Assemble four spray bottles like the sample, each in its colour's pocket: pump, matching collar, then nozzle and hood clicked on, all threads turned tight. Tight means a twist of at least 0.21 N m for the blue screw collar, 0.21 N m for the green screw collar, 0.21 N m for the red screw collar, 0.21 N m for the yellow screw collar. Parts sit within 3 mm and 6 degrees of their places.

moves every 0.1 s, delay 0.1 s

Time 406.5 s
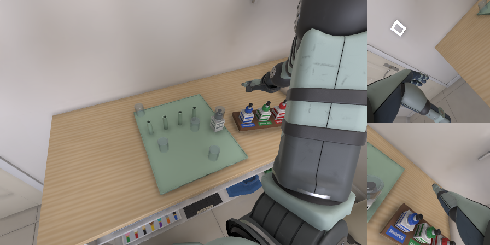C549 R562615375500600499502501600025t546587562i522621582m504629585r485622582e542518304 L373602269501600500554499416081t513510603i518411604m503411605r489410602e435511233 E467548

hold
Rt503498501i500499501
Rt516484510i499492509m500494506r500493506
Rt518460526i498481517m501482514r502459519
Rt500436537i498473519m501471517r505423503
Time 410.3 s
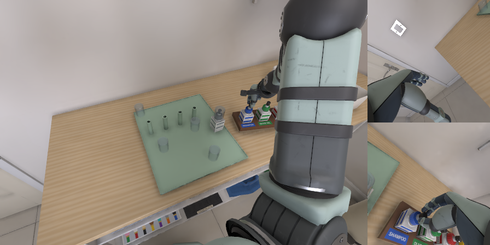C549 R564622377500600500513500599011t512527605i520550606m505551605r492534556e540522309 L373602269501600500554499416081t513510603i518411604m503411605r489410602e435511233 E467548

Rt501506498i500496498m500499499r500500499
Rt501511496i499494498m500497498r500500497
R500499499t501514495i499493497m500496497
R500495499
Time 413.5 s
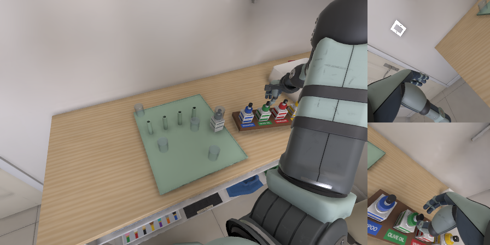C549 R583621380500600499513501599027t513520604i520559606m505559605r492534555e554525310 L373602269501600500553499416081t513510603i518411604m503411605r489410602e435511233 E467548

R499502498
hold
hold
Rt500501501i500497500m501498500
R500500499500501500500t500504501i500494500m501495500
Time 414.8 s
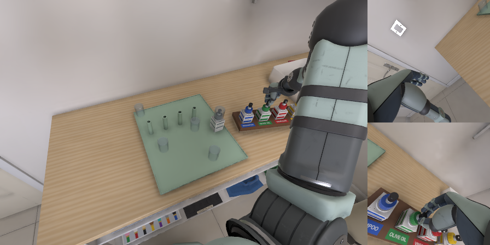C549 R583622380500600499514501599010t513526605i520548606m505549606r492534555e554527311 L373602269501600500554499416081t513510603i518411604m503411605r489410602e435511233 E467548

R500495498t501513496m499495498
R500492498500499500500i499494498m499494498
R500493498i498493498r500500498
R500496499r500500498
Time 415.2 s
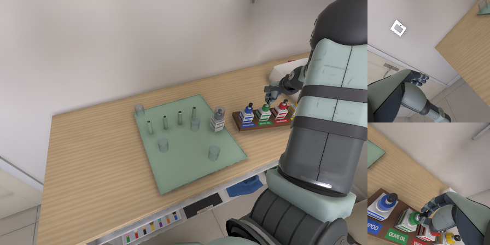C549 R583621380500600499514501599007t513529604i520548605m505549605r492534552e554526310 L373602269501600500553499416081t513510603i518411604m503411605r489410602e435511233 E467548

Rt502512496m500494497r500500498
hold
Rt502513496r500500498
R499503499i499492497
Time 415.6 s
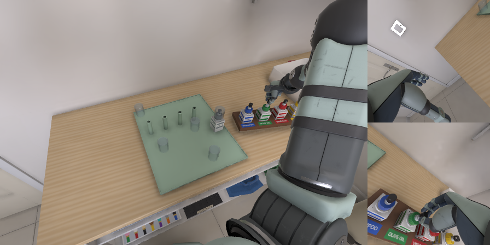C549 R583620380500600499513501599007t513528604i520548606m505548605r492534550e554526310 L373602269501600500554499416081t513510603i518411604m503411605r489410602e435511233 E467548

R499506499r500501498
R500505499
hold
R499499498
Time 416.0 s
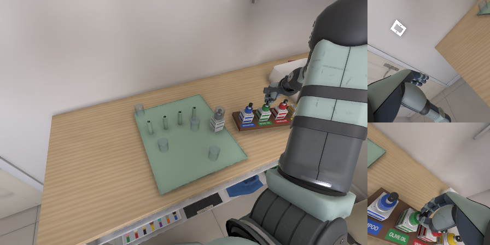C549 R583622380500600499514501599007t513528604i521547605m505548605r492535548e554527311 L373602269501600500554499416081t513510603i518411604m503411605r489410602e435511233 E467548

Rr500501499
hold
R500499499t501510497i498495498m500496498
Rt500503499i499498499m500499499
R500499499500501500500t500499500i500501500m500501500r500499501
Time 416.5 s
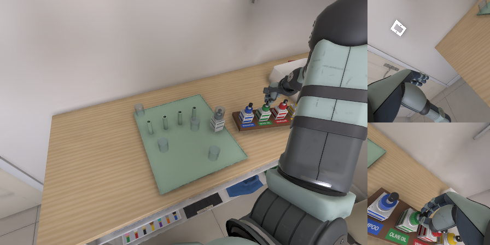C549 R583622380500600499514501599008t513528604i520548605m505549605r492536547e554527311 L373602269501600500554499416081t513510603i518411604m503411605r489410602e435511233 E467548

hold
Rt500499500i500501500m500501500
Ri500501500m500501500
R500498498t500497500i500503500m500503500
R500491498t500493500i500509500m500507500r500500502
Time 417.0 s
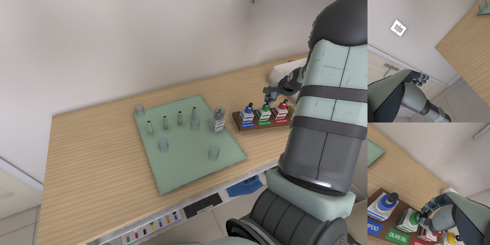C549 R583622380500600499514501599011t513526604i521549606m505550605r492535548e554527311 L373602269501600500554499416081t513510603i518411604m503411605r489410602e435511233 E467548

R501482499t500493500i500509500m500508500r500499505
R510477500t500496500
R522478501r500499505
R534487503500499500500i499501500
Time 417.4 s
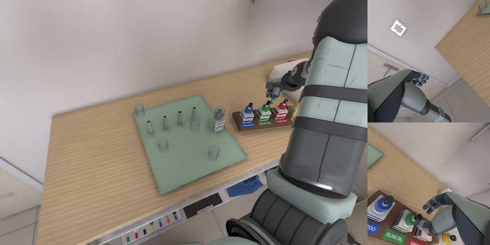C549 R585616380500600499514501599026t512520605i521558606m505558605r492534552e554524309 L373602269501600500553499416081t513510603i518411604m503411605r489410602e435511233 E467548

R539497505
R534510504
R522518503r500500501
R510519501
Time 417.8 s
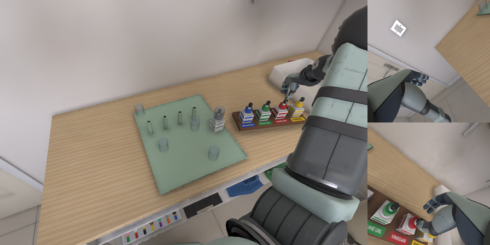C549 R599615382500600499513501599027t512520605i520559606m505559605r492533555e564529309 L373602269501600500553499416081t513510603i518411604m503411605r489410602e435511233 E467548

R502516499
R500509498
hold
hold
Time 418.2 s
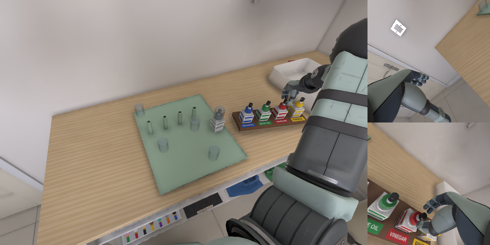C549 R602622383500600499513501599027t512520605i520559606m505559605r492533556e567533311 L373602269501600500553499416081t513510603i518411604m503411605r489410602e435511233 E467548

hold
R500499499500501500500t500502500i500498500m500499500
Rt500505500i500494500m500496500
R499498500t500505500
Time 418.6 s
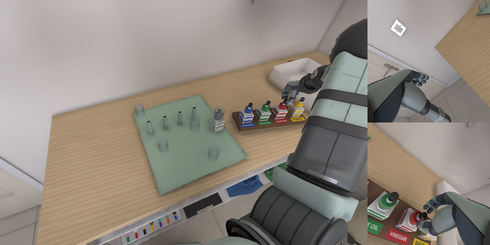C549 R603622383500600499514501599025t513521605i520558606m505559605r492533556e567534312 L373602269501600500554499416081t513510603i518411604m503411605r489410602e435511233 E467548

R499498499t500505500i500494500m500496500
Rt500504500i500494500m500496500
Rt500504500i500494500m500496500
Rt500504500m500496500
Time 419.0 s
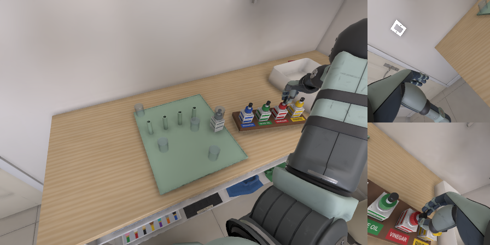C549 R602622383500600499514501599013t513526605i520551606m505553605r492533556e567533312 L373602269501600500554499416081t513510603i518411604m503411605r489410602e435511233 E467548

Rt500500499i500498499m500496500
Rm500496500
R500498499t501506498i499495498m500499499r500500499
R500495499t501512497i499494498m500498498r500500498
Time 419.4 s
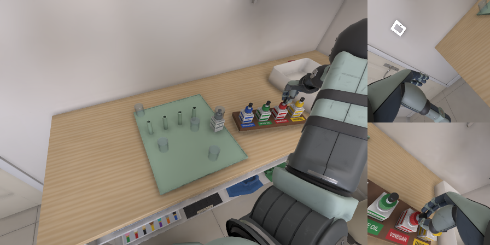C549 R602622383500600499514501599011t512526604i520549605m505549605r492533556e567533312 L373602269501600500554499416081t513510603i518411604m503411605r489410602e435511233 E467548

R500492498r500500497
R500493498
Rm500497499r500500498
Rr500500498
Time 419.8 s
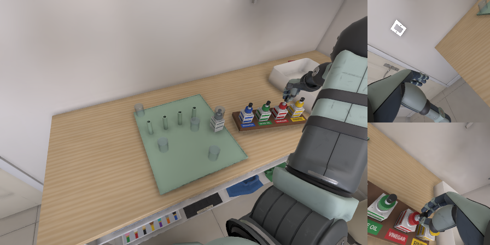C549 R603620383500600499514501599008t512529604i520548605m505550604r492534553e567532311 L373602269501600500553499416081t513510603i518411604m503411605r489410602e435511233 E467548

Rr500500498
hold
R499500499500499500500i499494498m500496498r500500498
R499502499
R500503499
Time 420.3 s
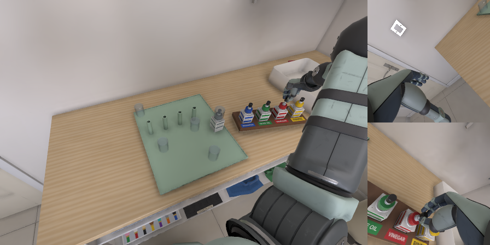C549 R602620383500600499514501599008t512529604i520548605m505550605r492534550e567533311 L373602269501600500554499416081t513510603i518411604m503411605r489410602e435511233 E467548

R500502499t502509498r500501498
R500502498
R499502498
R499501499
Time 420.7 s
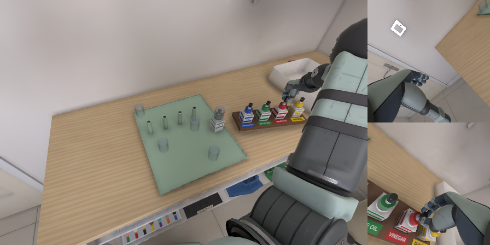C549 R602622383500600499513501599008t513529604i520548605m505550604r492534548e567533312 L373602269501600500554499416081t513510603i518411604m503411605r489410602e435511233 E467548

Rm500497499r500501499
hold
hold
Rt501505498i499497499m500498499
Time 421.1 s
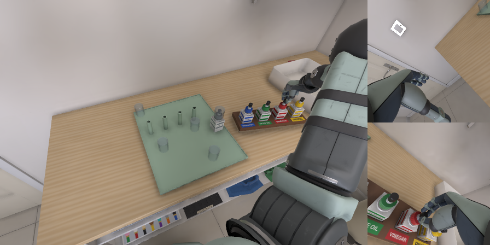C549 R602622383500600499513501599008t513529604i520548605m505550604r492535547e567534312 L373602269501600500554499416081t513510603i518411604m503411605r489410602e435511233 E467548

Rt500499500i500499500m500499500r500499501
Ri500501500m500501500
Ri500501500
Rt501500500i500502500m500502500
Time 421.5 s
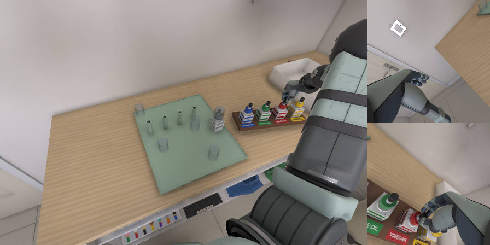C549 R602622383500600499513501599011t512527605i521549605m505551605r492535548e567534312 L373602269501600500554499416081t513510603i518411604m503411605r489410602e435511233 E467548

R500498498t500499500m500502500
R500490498t500495500i500506500m500505500
R500479498502499499500t500492500i500509500m500508500r500500503
R499469498510498498500t500494500r500499505
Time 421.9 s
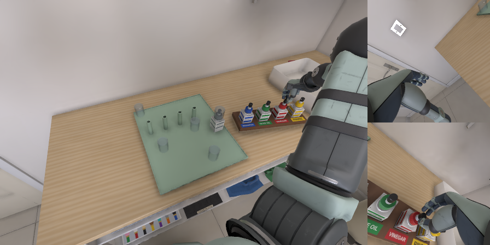C549 R602620383500600499513501599017t512524605i521553605m505554605r492534548e567533311 L373602269501600500553499416081t513510603i518411604m503411605r489410602e434511233 E467548

R498465499519496498500m500503501e495484488
R496475506525494498500r500500504e494496499
R493490514527494498500i499500500r500500503e499510510
R494506512522495499500e509517511
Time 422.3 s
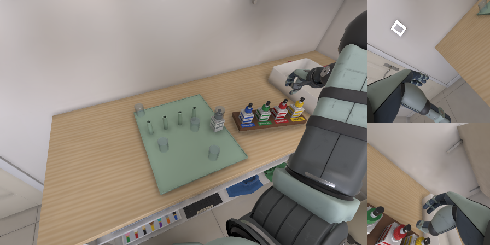C549 R601608386502596528506472596027t512520605i521559605m505559605r492534554e565528308 L373602269501600500554499416081t513510603i518411604m503411605r489410602e435511234 E467548

R498513505516496500500e516517507
R500510500509498500500e513512503
hold
hold
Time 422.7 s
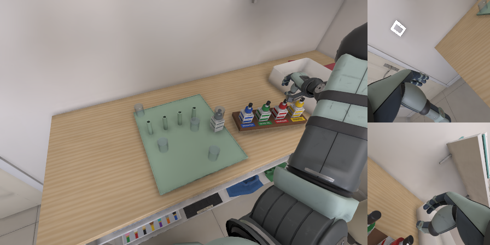C549 R600612389501589546502454589027t512519605i520559605m505559605r492534555e569534310 L373602269501600500553499416081t513510603i518411604m503411605r489410602e434511233 E467548

hold
hold
hold
hold
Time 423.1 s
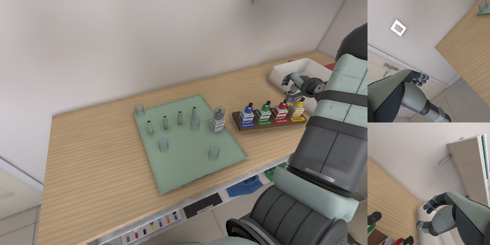C549 R600612389501589546502454589027t512519605i520559605m505559605r492534555e570534311 L373602269501600500553499416081t513510603i518411604m503411605r489410602e435511233 E467548

hold
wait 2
R500499499t504502500i501504500m500501500
Rt523512498i502519500m500510502r500499506
Rt540529488i502539494m500529502r499507528
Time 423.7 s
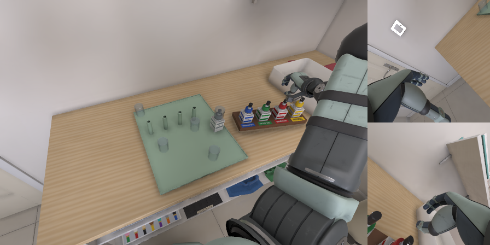C549 R600612389501589546502454589027t513520605i520559605m505559605r492534555e570534311 L373602269501600500554499416081t513510603i518411604m503411605r489410602e435511233 E467548

Rt540544474i502553479m499554492r496541545
Rt519552464i501539480m499553484r494578528
Rt497543467i500522484m498539479r495578501
Rt488527479r496549484
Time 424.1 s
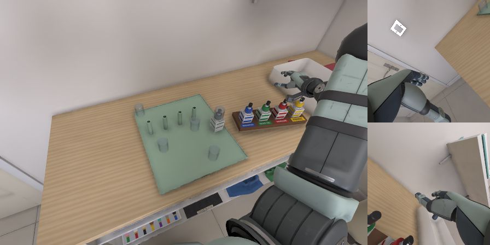C549 R600612389501589546502454589037t560560582i522611591m505609602r489569602e570534311 L373602269501600500554499416081t513510603i518411604m503411605r489410602e435511233 E467548

Rt490511492i500505494m499508492
Rt494504498i500503496m500504496r500506494
R500503498r500505496
R501512498
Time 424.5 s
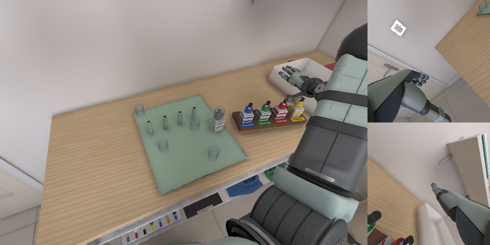C549 R600612389501589546502454589025t548586563i522620582m503628587r485618585e570534311 L373602269501600500554499416081t513510603i518411604m503411605r489410602e435511233 E467548

R501523499r500502498
R500531499
R500536499500499500500r500501498
R500538499r500502497
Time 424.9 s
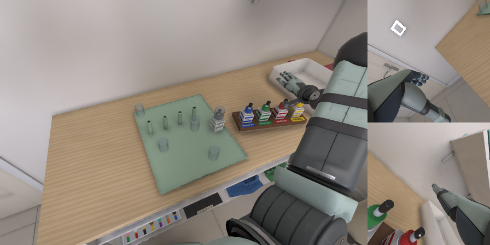C549 R601621389501589546502454589025t546587563i522620581m503629586r486620584e573540313 L373602269501600500554499416081t513510603i518411604m503411605r489410602e435511233 E467548

R499535499r500502497
R499528499
R500521498
R500517498
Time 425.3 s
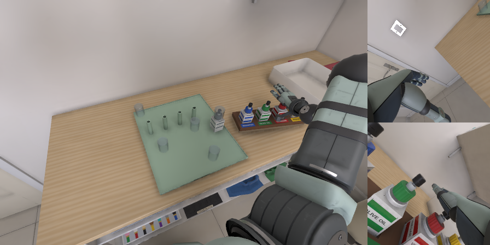C549 R601636389501589546502454589025t546587563i522620581m503629586r486620585e578550315 L373602269501600500553499416081t513510603i518411604m503411605r489410602e434511233 E467548

R501519497
R503524496
R504526495
hold
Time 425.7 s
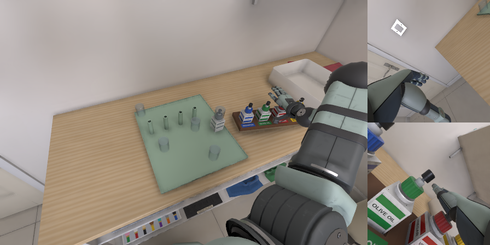C549 R601638391501588548501452588025t546587563i522620581m503629586r486620585e581554318 L373603269501600500554500416081t513510603i518411604m503411605r489410602e436512235 E467548

hold
hold
hold
hold
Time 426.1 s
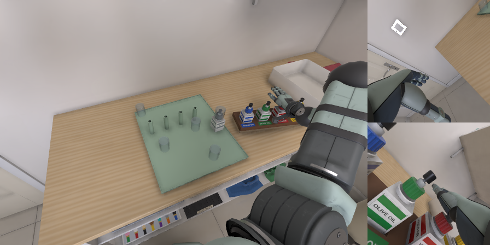C548 R601638392503588547500453588025t546587563i522620581m503629586r486620585e581554318 L373603270501600500554499416081t513510603i518411604m503411605r489410602e436512235 E467548

hold
R506516495
R506506495
R505491495500501503500
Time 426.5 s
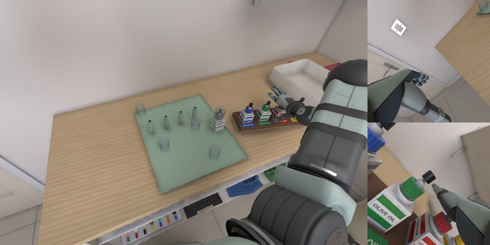C549 R601638391503589545500455589025t546587563i522620581m503629586r486620585e580553318 L373603270501600500554499416081t513510603i518411604m503411605r489410602e436511235 E467548

R505476494499501502500
R501468493494500502500
R499469490487500501500
R498472489483500500500
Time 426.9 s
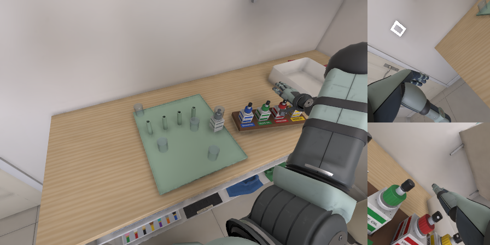C549 R601629387501593537502463593025t546587563i522620581m503629586r486620585e573545315 L373602269501600500553499416081t513510603i518411604m503411605r489410602e434511233 E467548

R499474490482500500500
R501476491483500501500
R501478491484501501500
R501482492486501500500
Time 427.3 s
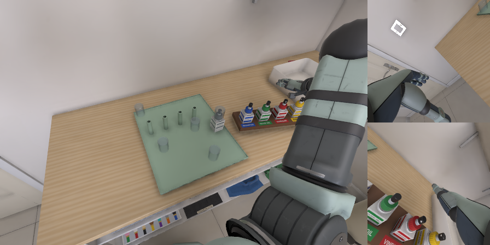C549 R601619383500599512502488599025t546587563i522620581m503629586r486620585e565535314 L373602269501600500553499416081t513510603i518411604m503411605r489410602e435511233 E467548

R500486493490500500500
R499492496495500500500
hold
hold
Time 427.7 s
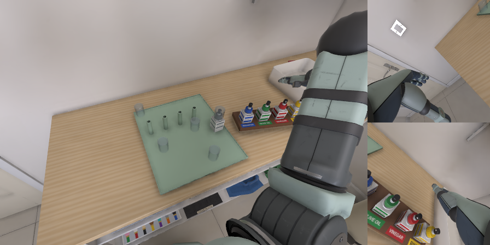C549 R601615381500600500502500600025t546587563i522620581m503629586r486620585e562532313 L373602269501600500554499416081t513510603i518411604m503411605r489410602e435511233 E467548

R500499498
hold
Rt509494503i500496505m500498502r499502497
Rt519473517i499487513m501489509r500481512
Rt512447532i498476519m501476516r503439512
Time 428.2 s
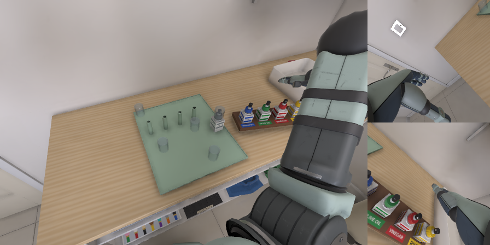C549 R601615381500600500502500600026t548586563i522620582m503628586r486619585e562532313 L373602269501600500553499416081t513510603i518411604m503411605r489410602e435511233 E467548

Rt484427538i498475517m502467516r506418484
Rt451425526i499481511m501472510r505437459
Rt453450511r503472461
Rt469472499
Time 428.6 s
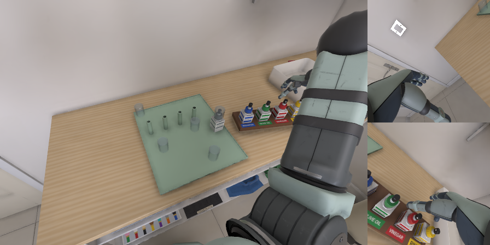C549 R601615381500600500502500600066t545517604i520594602m505596604r491538577e562532313 L373602269501600500554499416081t513510603i518411604m503411605r489410602e435511233 E467548

Rm500498501r500499494
Rt496501500i500495502m500497501r500500496
R500499500500501500500t498507501i500492501m500494500r500501497
R501499502500503500500t499511501i500489501m500491500
